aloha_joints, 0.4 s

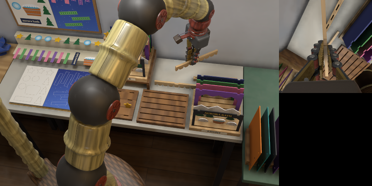R joints -11 28 25 77 6 46 28, 689 148 165, 4 8 -100, -35 -93 -9, 7. Torso joints 254. Base. Camera -62 -368 1172, 39 45 -81, 70 -71 -6
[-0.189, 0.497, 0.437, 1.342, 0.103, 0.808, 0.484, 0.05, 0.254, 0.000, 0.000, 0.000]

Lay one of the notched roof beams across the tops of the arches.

[-0.141, 0.393, 0.454, 1.434, 0.081, 0.840, 0.136, 0.00, 0.254, 0.000, 0.000, 0.000]
